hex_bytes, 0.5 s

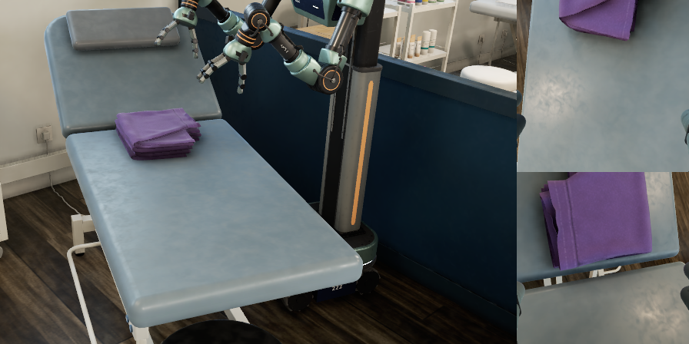R -267 622 2324, -23 89 -39, -89 -36 -29, 126, tips 0 -75 146, 12 74 146, -12 74 146. L -84 620 1925, -42 91 2, 81 37 46, 126, tips 0 75 146, 12 -74 146, -12 -74 147. Base. Camera 913, 2 43 90, 100 -5 0

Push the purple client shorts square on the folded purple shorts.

done
